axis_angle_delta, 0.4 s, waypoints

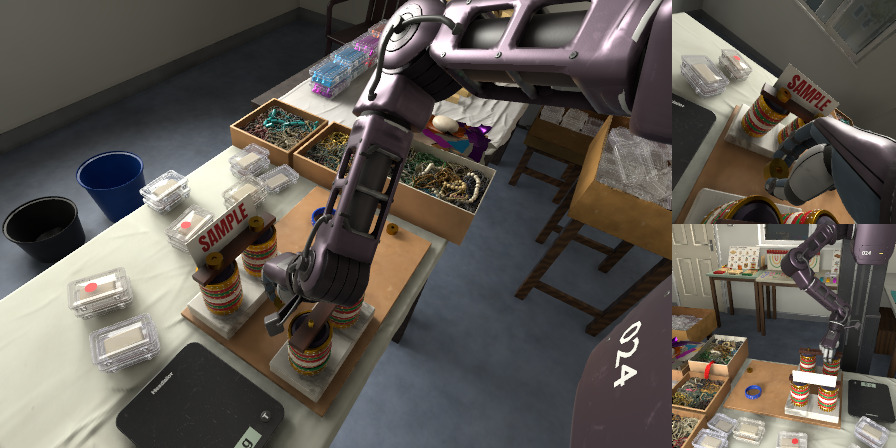R 409 -158 163, 0 0 -100, 91 -43 0, 20, tips 13 22 104, 20 55 106, 5 55 105, -8 36 47, -18 35 43. Base. Camera 222 107 693, 26 -63 -73, -89 -46 8

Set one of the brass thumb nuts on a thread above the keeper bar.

position: -1.3 0.1 3.5; rotation: 0.00 0.00 1.00 26.6; gripper: 0.6; thumb: 0.2 1.4 -0.4; index: -0.1 -0.8 -0.2; middle: 0.0 -0.6 -0.2; ring: 0.0 0.0 0.0; little: 0.0 -0.1 0.0
base: 0.0 0.0 0.0
